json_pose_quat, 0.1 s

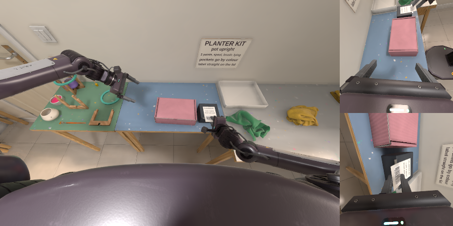R 442 -251 89, 77 -2 -64, 64 -1 77, 21. L 563 196 206, 11 -66 -75, -97 8 -21, 110. Base. Head 0 58. Camera 124 0 685, 53 0 -85, 0 -100 0
{"right": {"position": [0.442, -0.251, 0.089], "rotation": [0.303, 0.647, 0.635, 0.295], "gripper": 0.021}, "left": {"position": [0.563, 0.196, 0.206], "rotation": [0.183, 0.607, -0.710, 0.305], "gripper": 0.110}, "base": [0.000, 0.000, 0.000], "head": [0.001, 1.014]}

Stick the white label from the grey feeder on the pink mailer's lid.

{"right": {"position": [0.443, -0.252, 0.096]}, "left": {"position": [0.563, 0.197, 0.206]}}
